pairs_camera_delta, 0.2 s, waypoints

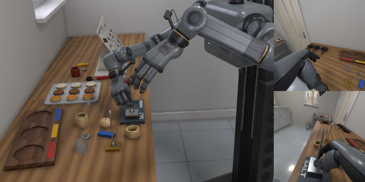R -31 60 1563, 47 85 24, -24 39 -89, 0, tips 24 42 123, 25 59 122, 6 44 75, -13 40 67. L 35 -46 1096, -24 68 69, 70 -37 61, 96, tips 17 13 122, 29 -106 123, 6 -107 125, -18 -107 121. Base. Camera 1610, -6 -91 -41

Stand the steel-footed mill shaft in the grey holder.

R: position x=+2 y=+1 z=+8 rotation rx=-3.5 ry=-1.5 rz=+3.7 grip=+1 thumb thumb_x=+1 thumb_y=+10 thumb_z=-4 index index_x=+0 index_y=-7 index_z=-3 middle middle_x=+0 middle_y=+0 middle_z=+0 ring ring_x=+0 ring_y=-1 ring_z=+0 | L: position x=+0 y=-1 z=+0 thumb thumb_x=+0 thumb_y=+0 thumb_z=+0 ring ring_x=+0 ring_y=+0 ring_z=+0 | base forward=+0 left=+0 turn_left=+0.0
